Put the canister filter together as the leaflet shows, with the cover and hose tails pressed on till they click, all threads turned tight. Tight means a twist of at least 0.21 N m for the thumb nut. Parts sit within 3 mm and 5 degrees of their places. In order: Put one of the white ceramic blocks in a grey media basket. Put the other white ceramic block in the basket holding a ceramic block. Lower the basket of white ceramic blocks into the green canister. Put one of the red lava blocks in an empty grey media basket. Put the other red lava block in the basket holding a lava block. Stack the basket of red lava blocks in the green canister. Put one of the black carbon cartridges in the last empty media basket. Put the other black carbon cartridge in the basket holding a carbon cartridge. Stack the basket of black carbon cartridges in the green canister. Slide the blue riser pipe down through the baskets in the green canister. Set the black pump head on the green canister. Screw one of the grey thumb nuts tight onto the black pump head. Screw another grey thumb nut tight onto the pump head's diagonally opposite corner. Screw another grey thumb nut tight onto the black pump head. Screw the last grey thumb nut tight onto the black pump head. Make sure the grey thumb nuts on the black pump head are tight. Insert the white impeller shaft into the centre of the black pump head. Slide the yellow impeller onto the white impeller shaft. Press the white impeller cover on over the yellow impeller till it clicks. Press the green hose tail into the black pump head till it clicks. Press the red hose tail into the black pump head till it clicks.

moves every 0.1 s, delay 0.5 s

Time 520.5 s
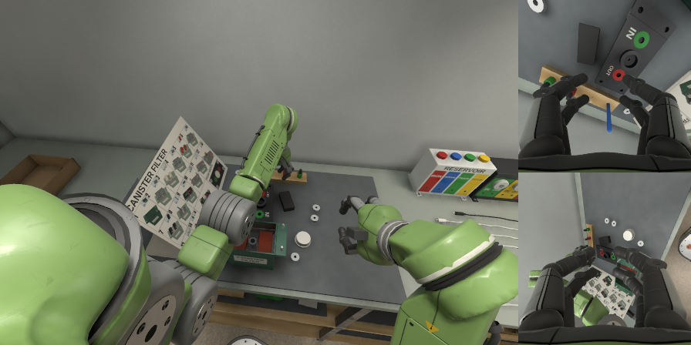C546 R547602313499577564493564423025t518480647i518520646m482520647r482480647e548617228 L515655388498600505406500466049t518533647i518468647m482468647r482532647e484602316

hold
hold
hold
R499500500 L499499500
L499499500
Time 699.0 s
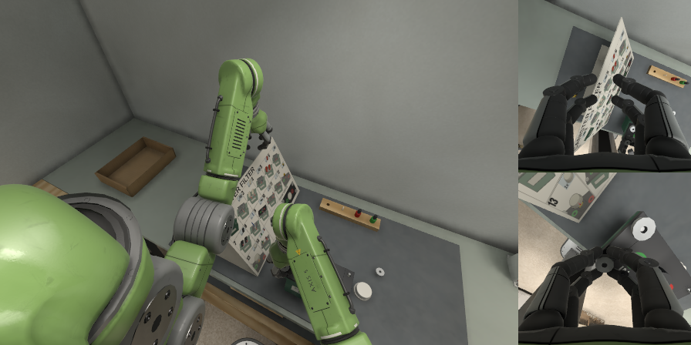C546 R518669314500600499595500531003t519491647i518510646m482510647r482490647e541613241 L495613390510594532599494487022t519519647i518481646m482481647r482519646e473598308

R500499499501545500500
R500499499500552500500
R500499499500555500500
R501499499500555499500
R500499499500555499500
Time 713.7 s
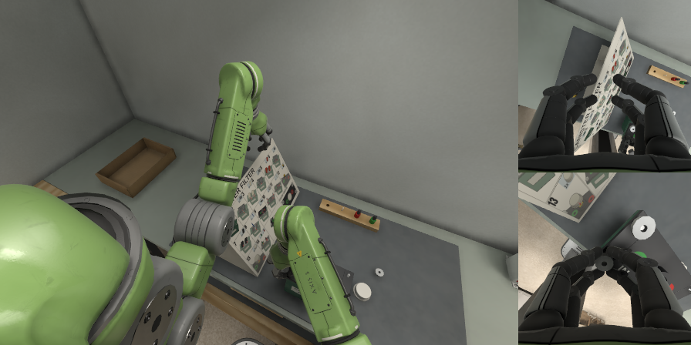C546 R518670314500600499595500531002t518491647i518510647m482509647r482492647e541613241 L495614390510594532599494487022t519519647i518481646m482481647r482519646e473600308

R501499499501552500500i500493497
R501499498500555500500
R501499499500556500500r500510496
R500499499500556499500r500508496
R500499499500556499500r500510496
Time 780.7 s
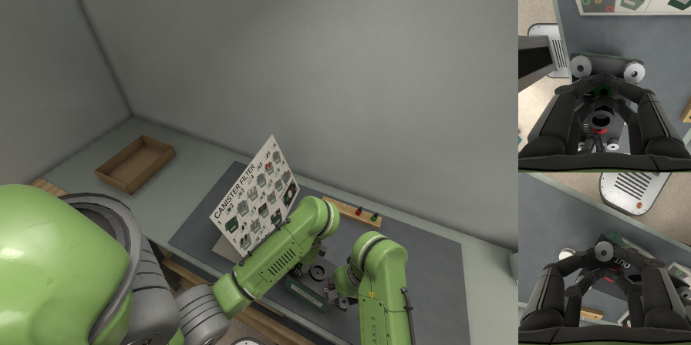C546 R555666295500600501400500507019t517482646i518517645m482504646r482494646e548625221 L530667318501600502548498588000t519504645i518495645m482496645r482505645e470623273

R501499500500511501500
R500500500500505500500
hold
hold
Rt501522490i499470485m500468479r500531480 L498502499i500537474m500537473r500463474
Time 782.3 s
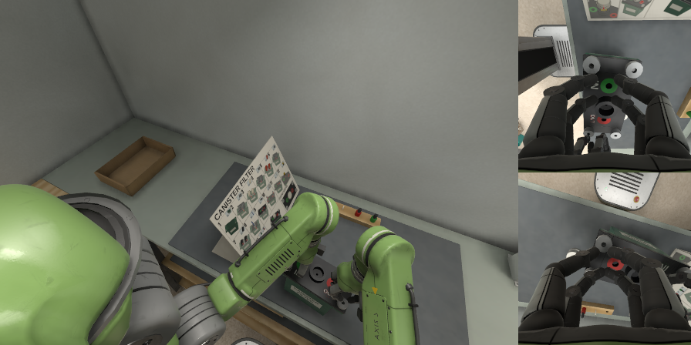C546 R555661296500600500401500516000t518491643i518506642m482505647r482494646e548623223 L526661315500600501548499587027t519522646i518480646m482479646r482521646e467621271

R498500504501484500500t500505500
Rt500505498i500493497m500491496r500510496 L500500499
Rt500516492i500477487m500475486r500525486
Rt500519489i500472483m500470482r500530482
R499500499500500500500t500511494i500483491m500480489r500519489
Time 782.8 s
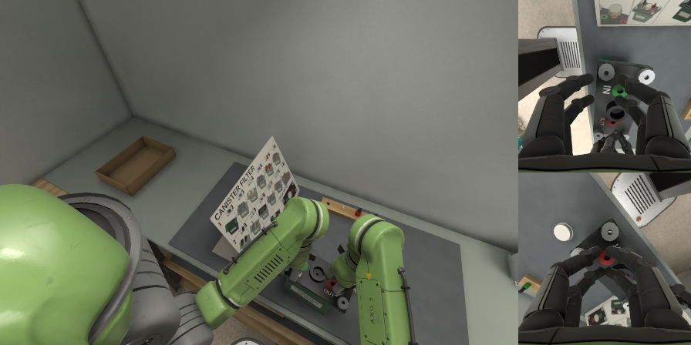C546 R553661301500600499408500461003t519489647i518509647m482506648r482493648e549620228 L522661312500600500548500587032t519524647i518476646m482476646r482525646e463621268

Rt500503498i500494497m500491496r500508496
R500503499t500501499i500497498m500495497r500505497 L499502499500501500500
R500509499t500501498i500498498m500496497r500505497 L499507499500504500500
R500514499t500502498r500505497 L499510499500506500500
R500515498t500502499i500497499 L499511499501506500500
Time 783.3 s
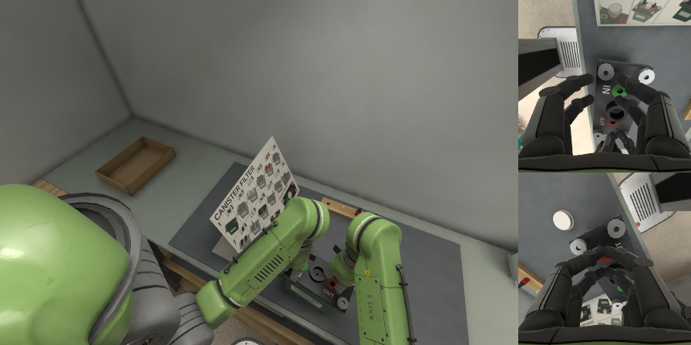C546 R553661302500600500414500448000t519494646i518504646m482505647r482495647e549619228 L522661312500600500548500587032t519524647i518476646m482476646r482525646e463621268

R500513498 L499511499501506500500
R500510498 L499510499500506500500
R500508499500500500500 L499507499500504500500
R499508499r500504498
R499510499t500512494i500483491m500481490r500519490 L500501500
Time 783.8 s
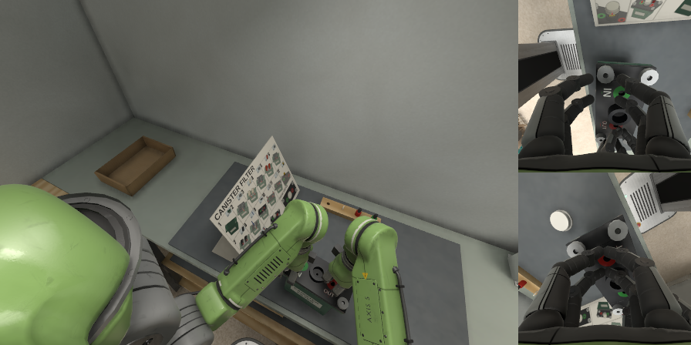C546 R553665302500600500415500448000t519492645i518505645m482506646r482494646e549621228 L522664312500600500554500584032t519524647i518476646m482476646r482525646e463622268

Rt500523487i500469479m500467478r500532478
Rt500527483i500463472m500461471r500539471
R500509498
Rt500497502i500502502m500502502r500498502
Rt499499502i500500502m500500502r500499502
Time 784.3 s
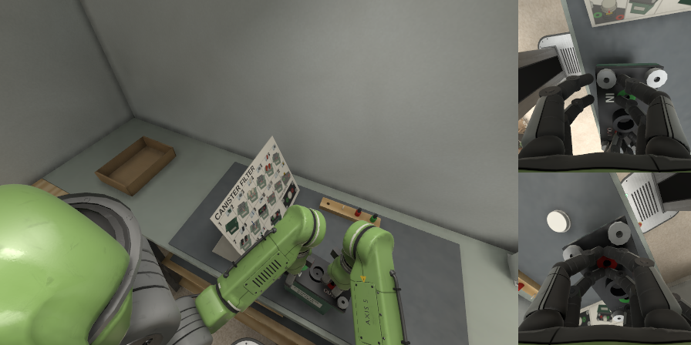C546 R553669303500600501415501448000t519493645i518505645m482506646r482494646e549624228 L522668312500600500560500580032t519524647i518476646m482476646r482525646e462624268

Rr500500502
Rt500502501 L501500502
Rt500505498i500491496m500491496r500509496
Rt500517491i500476486m500475486r500525486
Rt500526483i500463473m500463473r500537473
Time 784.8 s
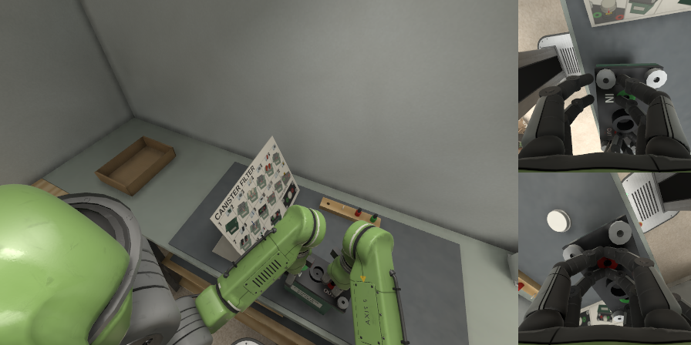C546 R553669303500600501415501448000t519494645i518505645m482506645r482495645e549624228 L522668312500600500559500580032t519524647i518476646m482476646r482525646e462624268

Rt500527482i500462471m500461471r500539471
hold
Rt500526483i500463472m500462472r500538472 L500499500500501500500
Lt500497500i500502500m500502500r500498500
L500500500t500495500i500504500m500505500r500496500
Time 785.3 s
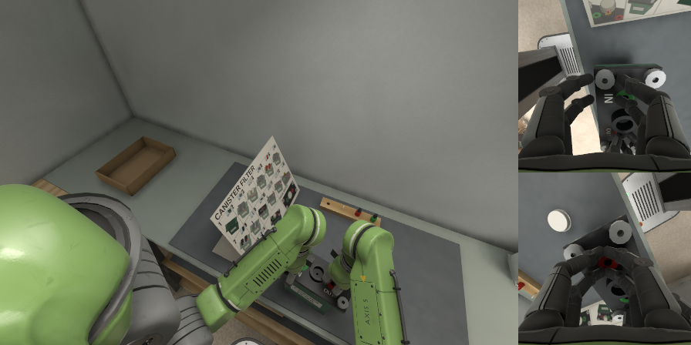C546 R553668303501600501415501448000t519494646i518504645m482505646r482495646e549624228 L522668313500600500559500580032t519524647i518476646m482476646r482525646e463624268

Lt500495500r500496500
Lt500495500i500504500m500505500r500496500
Lt500499500i500504500m500505500r500496500
Li500499500m500505500r500496500
Lt500500499i500499500m500505500r500496500
Lm500505500r500496500
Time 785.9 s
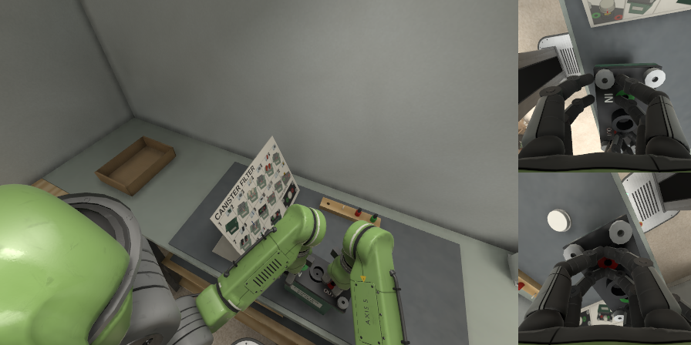C546 R553669303501600501415501448000t519495645i518504645m482505645r482495645e549624228 L522668313500600500560500580028t519522647i518477646m482478646r482523646e463624268

Lm500505500r500496500
Lm500505500r500496500
Lm500505500r500496500
Lm500505500r500496500
Lm500505500r500496500
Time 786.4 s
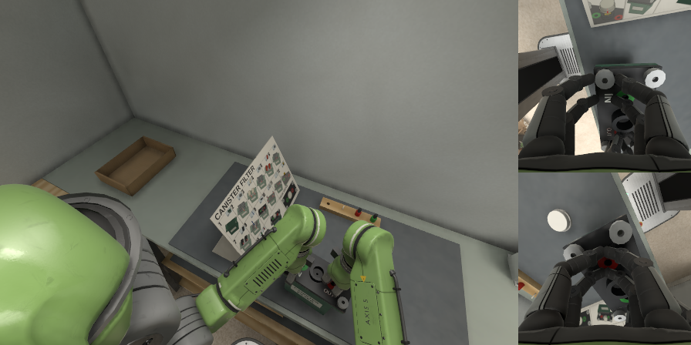C546 R553669303501600501415501448000t519495645i518504645m482505645r482495645e549624228 L522668313500600500560500580026t519521647i518478647m482485646r482517646e463624268

Lr500496500
Lr500495500
Lr500495500
Lt500495499i500507498m500508497r500493497
Lt500486495i500521492m500521489r500481490
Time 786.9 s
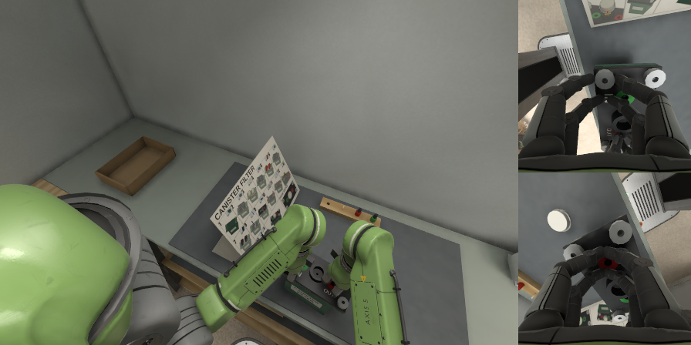C546 R553669303500600501415501448000t519495645i518504645m482505645r482495645e549624228 L522668313500600500560500580026t519521646i518478647m482492647r482512646e463624268

L500500499500502500500t500486495i500521492m500522488r500481489
L500500499500508500500
L499499498500516500500t499482493i500524490m500525485r500477487
L498499498500519500500t499480491i500528487m500528482r500473484
L498500498500519500500t499477489i500532484m500532478r500469480
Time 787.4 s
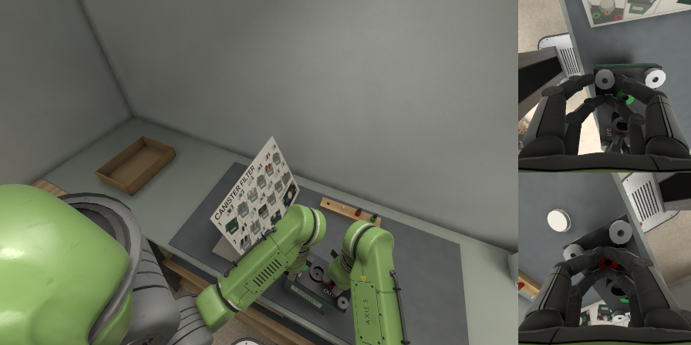C546 R553669303500600501415501448000t519495645i518504645m482505645r482495645e549624228 L522668313500600500560500580024t519520646i518480646m482495647r482507647e463624268

L499500498500512500500t499474487i500535481m500535475r500466477
Lt499472485i500538478m500538471r500463473
Lt499471485i500539478m500539470r500462472
hold
L501499498499501500500m500538470
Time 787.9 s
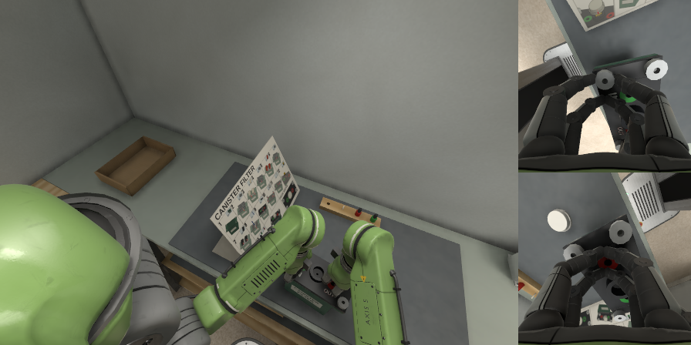C546 R553669303501600501415501448000t519495645i518504645m482505645r482495645e549624228 L521668312500600500577500564021t519519646i518482646m482496646r482506646e462623267

L500499498499508500500
L499500497500516500500
L498500498501519501500
L497499499500519501500
L498499499500512500500
hold
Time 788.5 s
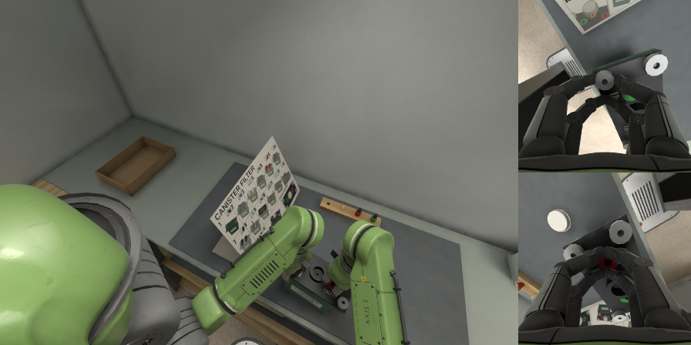C546 R553669303501600501415501448000t519495645i518504645m482505645r482495645e549624228 L521668312500600500581500558020t519518646i518482646m482497646r482506646e461623266

L500500500
hold
L500500500500502500500
L499500500500509500500
L498500499500516500500
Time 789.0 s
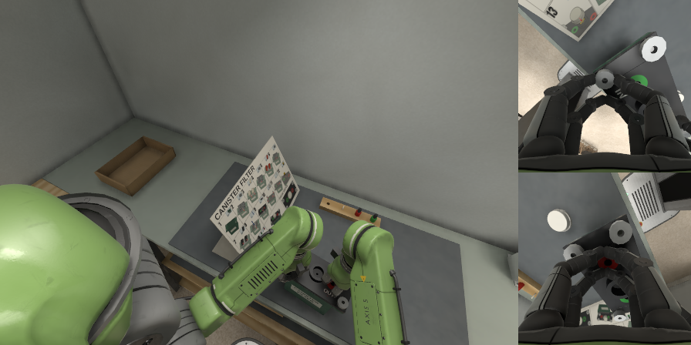C546 R553669303500600501415501448000t519495645i518504645m482505645r482495645e549624228 L520668311500600500594500533019t519517646i518482646m482497646r482506646e460621266

L497500499500520500500
L497500500500520500500e498500499
L498500500500513500500
hold
hold
hold
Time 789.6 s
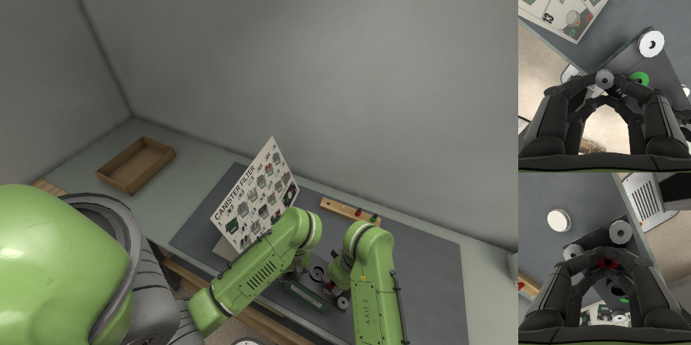C546 R553669303500600501415501448000t519495645i518504645m482505645r482495645e549624228 L519668311500600500598500522019t519517646i518482646m482497646r482506646e459621265

L499500497499508500500
L498500497499516500500
L497500497500520500500e498501499
Re500496498 L497500497500519500500e498504498
L498500496499512500500
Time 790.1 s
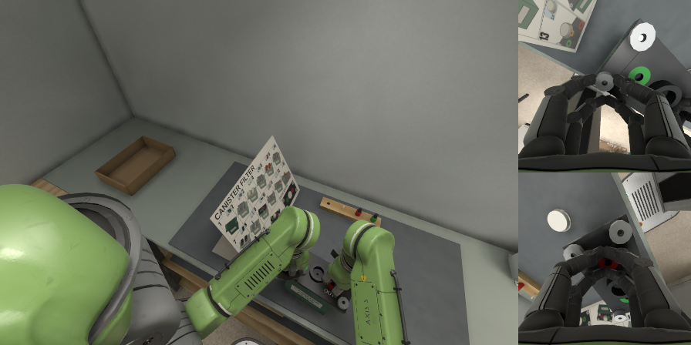C546 R553668303500600501415501448000t519495645i518504645m482505645r482496645e549624227 L518667311500600501600500503019t519517646i518482646m482497646r482506646e459620265

hold
Li501538477
hold
L500500496500502500500
L499500497500507500500i501538477
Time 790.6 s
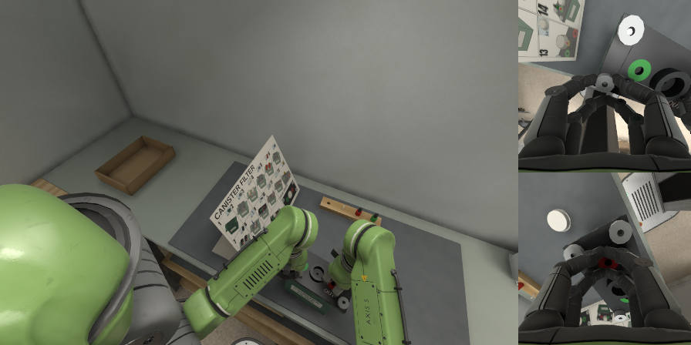C546 R553668303500600501415501448000t519495645i518504645m482505645r482496645e549622227 L517667311500600501597500478017t520516645i518483646m482497646r482506646e458620264

L498500497499513500500i501538477
L498500497499517500500i502538477
L498499497499516500500t499482490i500530481r500460471e499502499
L498499498500510500500i500526484
Lt499511506i500492506m500498501r500499501
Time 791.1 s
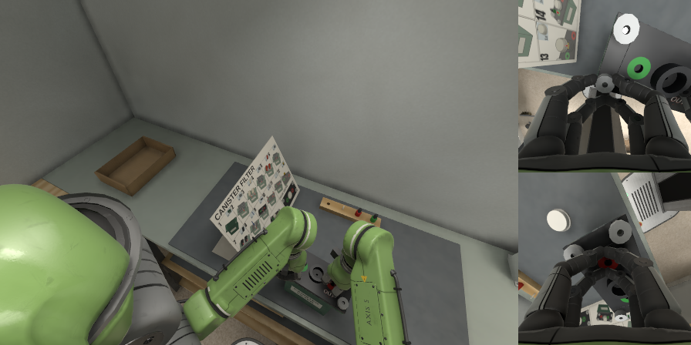C546 R553669303500600501415501448000t519495645i518504645m482505645r482496645e549622227 L517668311500600501596500472017t520516645i518483646m482497646r482506646e458621264

Lt499511505i500495505r500497501
Li500497504
R501508497t500525484i500463473m500462473r500537473 Lt500502501i500492502m500491499r500506499
R501504497t500519490i500472482m500471482r500528482 Lt500504500i500484502m500487499r500512499
R501498497t500506498i500490495m500489495r500510495 L500500498t500509500i500477502m500483499r500517499
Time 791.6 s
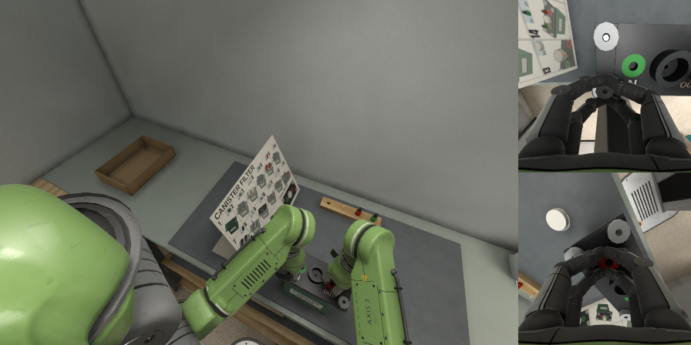C546 R553668303500600501415500448000t519495645i518504645m482505645r482496645e549622227 L516667312500600500587500451000t519506642i518495642m482498646r482507646e458620264

R500491497t500490501i500510501m500509501r500490501 L500493498i500479501
R500484498t500499501i500500501m500499501r500500501 L500485499500498500500t500505500i500493500
R500483499t500505499i500494498m500493498r500507498 L501483499500490500500i500502500
R500485501t500518492i500476488m500475488r500525488 L502485500500481500500
R499491501t500526485i500465476m500465475r500536475 L504492501500471501500
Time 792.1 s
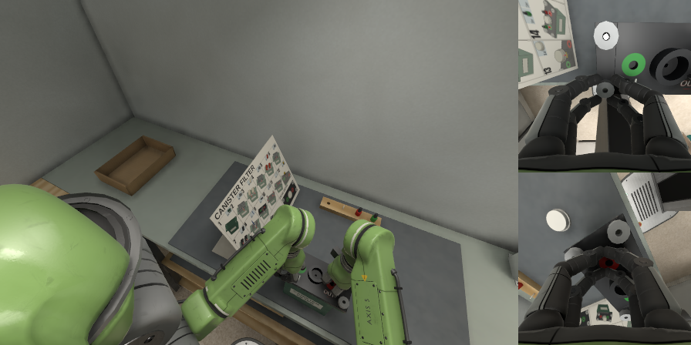C546 R553668302500600500415500448000t519494645i518504645m482505646r482496645e549622227 L516667311500600500587500451017t518517646i518484646m482486646r482514647e458620264

Rt500527482i500462472m500462471r500539471 L505497501500463500500
R500500499i500463472r500538471 L506500501500460500500
Rt500524485i500467476m500466475r500534475 L506500501500460500500
Rt500517490i500475484m500474483r500526483 L505501501500460500500e505504504
Rt500510494i500484491m500483490r500517490 L505500500500460500500e503499503
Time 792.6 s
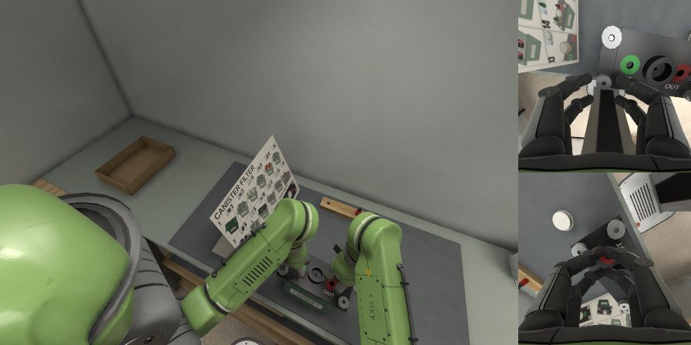C546 R553660303500600500415500448000t519494646i518504645m482505646r482495646e549618228 L517660311500600500595500469034t518524646i518474647m482476646r482524647e459617265

Rt500503498i500494497m500493496r500507496 L505500500500460500500e504499503
Rt500499500i500501500m500500499r500500499 L505500501500461500500e504500503
Rt500499499 L504500501500466500500e503501502
L503499500500473500500e502501502
Ri500499499 L502500500500484500500
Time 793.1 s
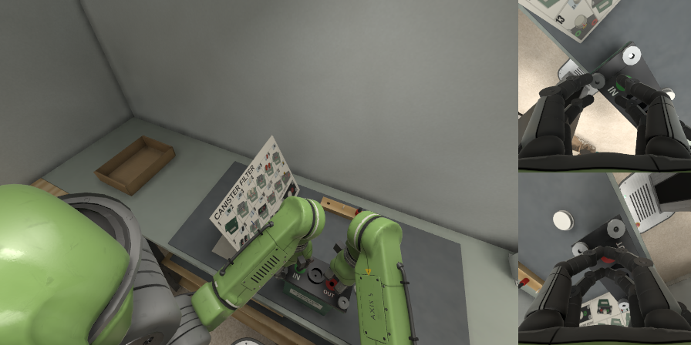C546 R553660302500600500415500448000t519494645i518504645m482505646r482495646e548618228 L520660312500600500591500542033t518524646i518475647m482476646r482524647e462621267

Rt500511494i500485491m500484491r500516491
Rt500498501i500502502m500501501r500499501
hold
Rm500503502r500497502
Rt500500501i500501501m500500501r500499501
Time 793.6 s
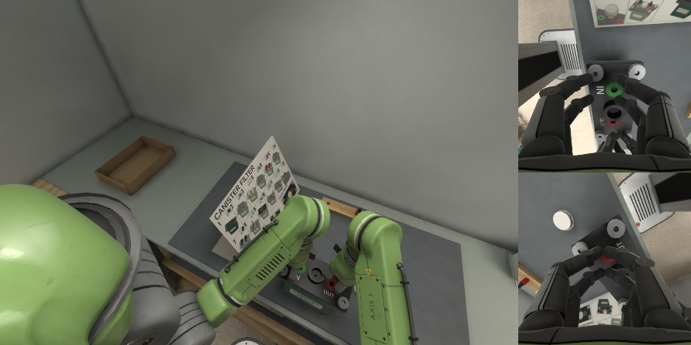C546 R553660302500600500415500448000t519491645i518506645m482507646r482493646e548618228 L522660313500600500550500587033t518524646i518475647m482476646r482524647e464621268

Ri500499500m500499500r500501500 L499499498
Rt500502501m500498500r500502500
Rt500503500i500498500 L499500498
Rt500504500m500498500r500502500
Rt500508496i500487494m500488494r500511494
Rt500518489i500472482m500473483r500527483
R499503498t500521487i500468478m500469479r500531479 L497500495
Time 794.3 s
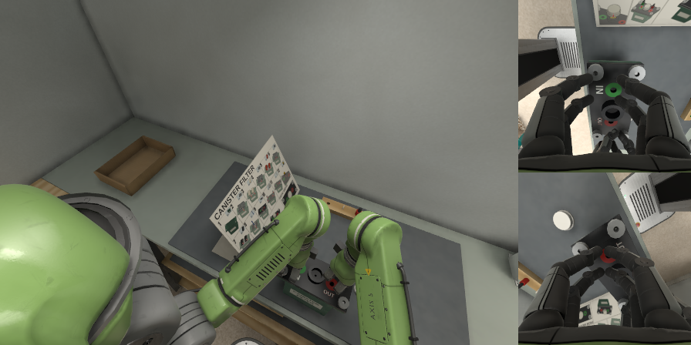C546 R553660302500600500415500448001t519490646i518507647m482508647r482492647e549618228 L522660313500600500548500588033t518524646i518475647m482476646r482524647e464621268

R499509498t500513492i500478487m500479488r500521488 L493502488
R498514498t500506497i500489494m500490495r500510495 L491506486501506500500
R497515498t500499500i500497499m500498499r500502499 L494510491501516500500
R498513498i500498499m500498499r500502499 L497513496500522500500
R499510499r500502499 L499514499500524500500
R500507499 L500510500500518500500
